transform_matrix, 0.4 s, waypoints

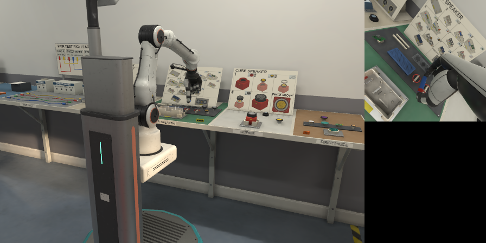R 623 49 93, -11 -5 -99, 93 35 -12, 38, tips 21 26 176, 21 107 178, 9 64 89, -14 61 79, -32 60 72. Base. Camera -1016 -778 493, 84 45 -29, 47 -88 0
matrix: -0.350 0.930 -0.114 0.623 0.937 0.347 -0.046 0.049 -0.003 -0.123 -0.992 0.093; gripper: 0.038; thumb: 0.021 0.026 0.176; index: 0.021 0.107 0.178; middle: 0.009 0.064 0.089; ring: -0.014 0.061 0.079; little: -0.032 0.060 0.072
base: 0.000 0.000 0.000

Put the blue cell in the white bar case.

matrix: 0.055 0.985 -0.166 0.596 0.998 -0.055 0.006 0.073 -0.003 -0.166 -0.986 0.094; gripper: 0.022; thumb: 0.022 0.038 0.174; index: 0.022 0.094 0.176; ring: -0.015 0.061 0.079; little: -0.031 0.060 0.072
base: 0.000 -0.001 0.000
